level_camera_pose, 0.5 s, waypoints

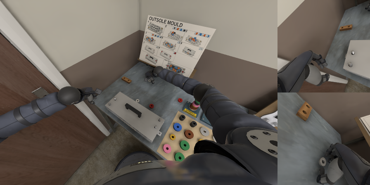R 101 628 625, 17 98 12, -55 0 83, 24, tips 16 20 106, 17 74 108, 6 44 74, -10 40 66, -22 39 60. L -279 500 329, 0 100 0, 23 0 -97, 23, tips 15 -28 125, 24 -65 126, 7 -66 126, -10 -40 66, -21 -39 60. Base. Head -14 52. Camera 630, 0 79 61, 100 0 0
R525657406517598512445500583024t500500500i500500500m500500500r500500500l500500500 L430625332500600500523500403023t500500500i500500500m500500500r500500500l500500500 B500500500 E500500

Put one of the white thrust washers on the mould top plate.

R525658406517598512445500583019t500503500i500495500r499500500l501500499 L430625332500600501523501403022t500499500l501500499
